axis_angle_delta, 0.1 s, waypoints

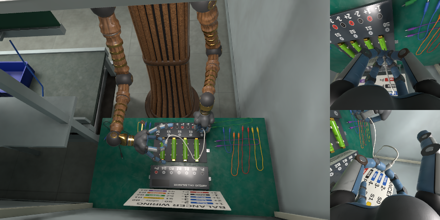R 671 61 384, 2 97 -26, 70 17 70, 4, tips 0 -11 162, 116 0 177, -1 13 162, -116 0 177. L 521 262 185, 30 -5 -95, -53 82 -21, 6, tips 0 13 178, 15 0 178, 1 -13 178, -11 1 178. Base. Camera 927 174 1466, -39 -11 -92, -5 99 -10

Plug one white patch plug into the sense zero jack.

right position: 0.0 2.7 -3.0; rotation: -0.01 0.70 0.71 8.6; gripper: 0.0; thumb: 0.0 1.2 -0.9; index: 0.0 0.0 0.0; middle: 0.0 -1.9 -1.5; ring: 0.0 0.0 0.0
left position: -0.3 1.5 -3.7; rotation: -0.03 -0.51 -0.86 0.9; gripper: 0.0; thumb: 0.0 -1.5 -0.9; index: -2.4 0.0 -1.6; middle: -0.1 2.4 -1.5; ring: 2.3 -0.1 -1.6
base: 0.0 0.0 0.0
